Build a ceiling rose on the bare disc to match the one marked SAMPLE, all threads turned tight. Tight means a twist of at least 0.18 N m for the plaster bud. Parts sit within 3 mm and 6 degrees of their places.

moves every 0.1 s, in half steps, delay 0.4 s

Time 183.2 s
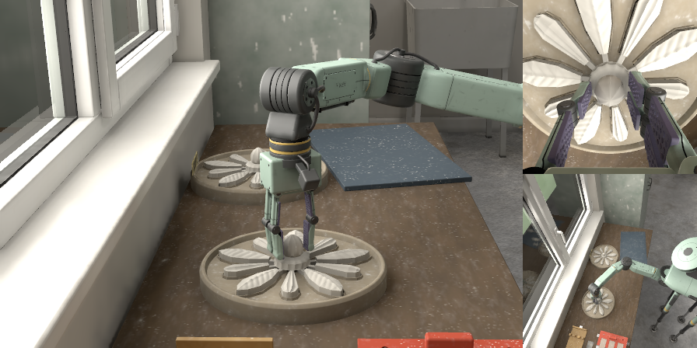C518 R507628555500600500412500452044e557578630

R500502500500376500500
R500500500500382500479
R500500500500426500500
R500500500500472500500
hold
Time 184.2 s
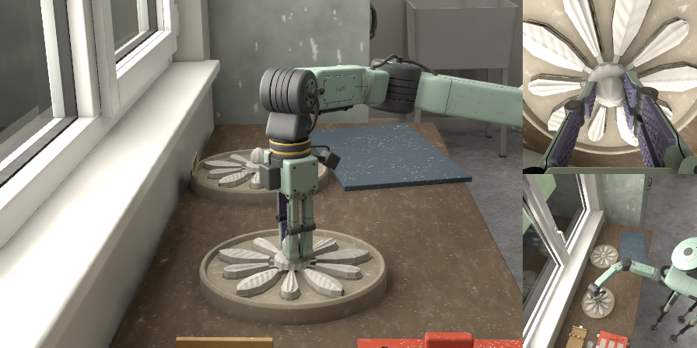C518 R507628555500600500549500413032e556582630

R500500500500620500500
R500500500500622500500
R500500500500622500500
R500500500500622500500e500496498
R500500500500622500500
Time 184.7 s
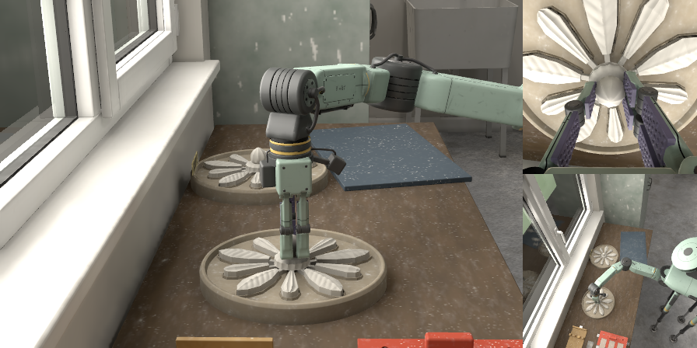C518 R507628555500600500504500400032e556581630

R500500500500626500500
R498500500500624500500
R498500500500626500500
R498500500500624500500
R500500500500622500500
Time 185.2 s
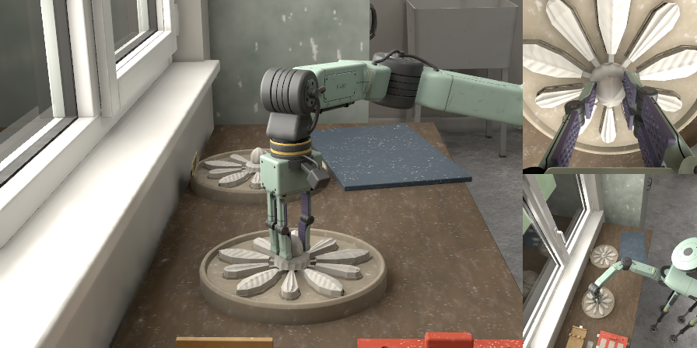C518 R507628555500600500412500452032e556579630

R500500502500626500500
R500500502500626500500
R500500502500624500500
R500500502500622500500
R500500502500624500500
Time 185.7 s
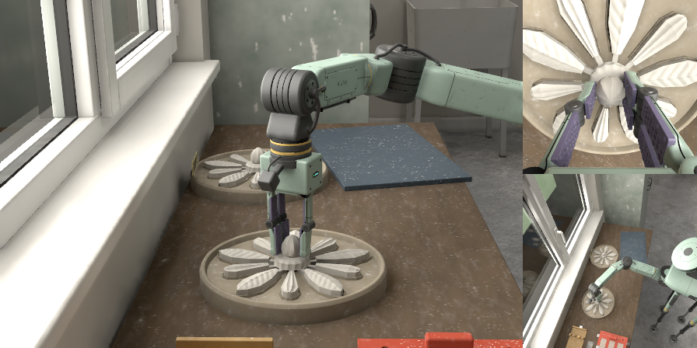C518 R507628555500600500419500559032e557576630

R500500502500622500500
R500500502500622500500
R500500502500626500500
R500500502500624500500
R500500502500622500500
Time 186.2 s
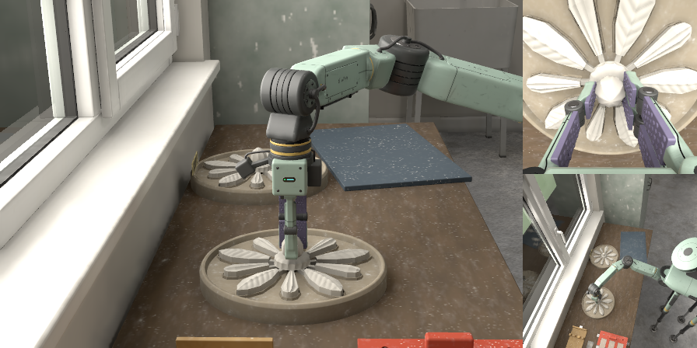C518 R507628555500600500518500598032e558572630

R500500502500624500500
R500500502500616500500e504488499
R500500502500574500500
R500500500500528500500
hold
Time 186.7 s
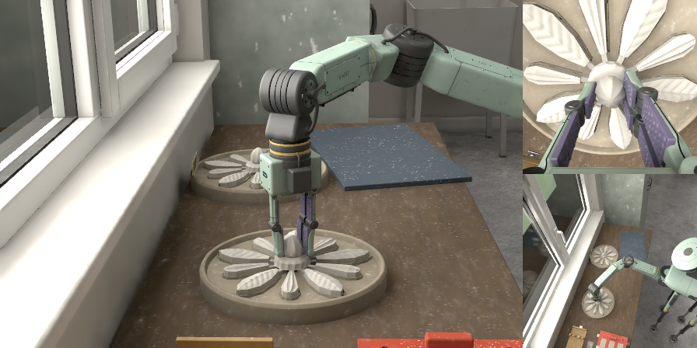C518 R507628555500600500596500526032e560568629

hold
R500500500500500500512
hold
hold
hold
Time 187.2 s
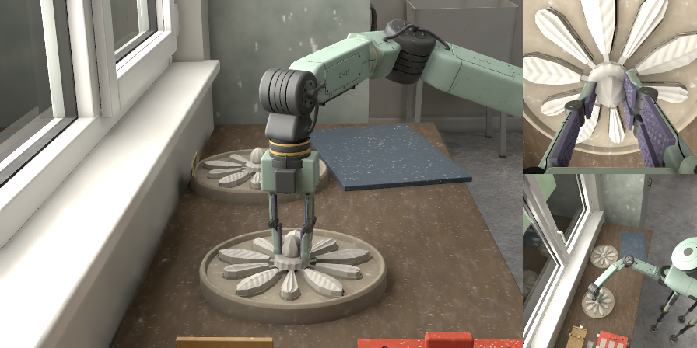C518 R507628555500600500598500482032e560566628

R500500500500492500500
R500500500500452500500
R500500500500410500500
R502500500500390500500
R500500500500386500500
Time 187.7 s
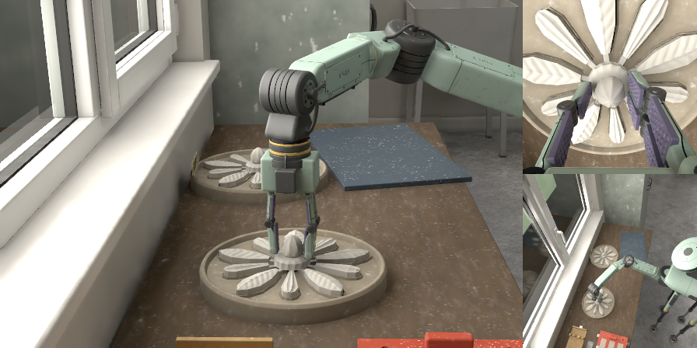C518 R507628555500600500598500482044e560566628

R500500500500386500500
R500502500500382500500
R500500500500384500500
R500500500500384500500
R500500500500384500500
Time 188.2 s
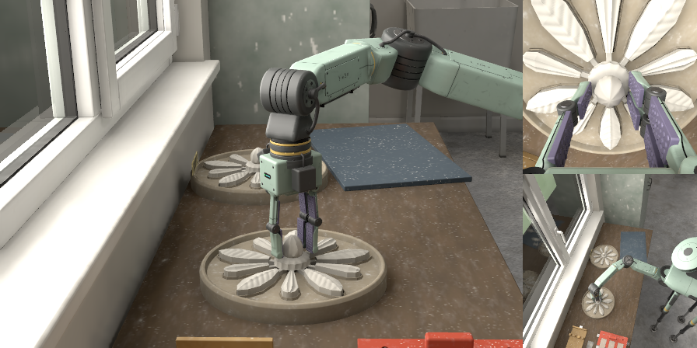C518 R507628555500600500578500562044e559569629

R500500500500384500500
R500500500500386500500
R500500500500384500500
R500500500500384500500
R500502500500382500500
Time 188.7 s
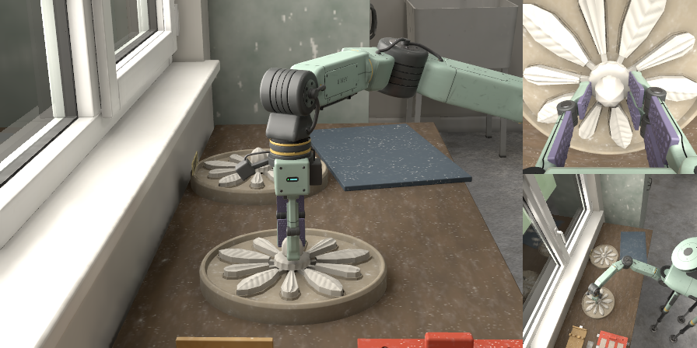C518 R507628555500600500484500599044e558573630

R500500500500386500500
R500500500500386500500
R500500500500384500500
R500500500500384500500
R500500500500382500500
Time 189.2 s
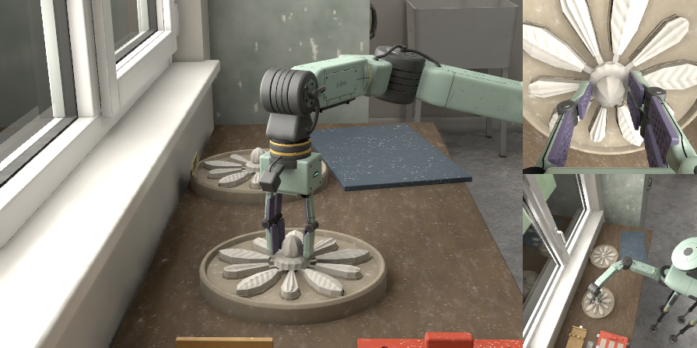C518 R507628555500600500406500535044e557577630

R500500500500382500500
R500500500500386500500
R500500500500386500500
R500500500500384500500
R500500500500390500479
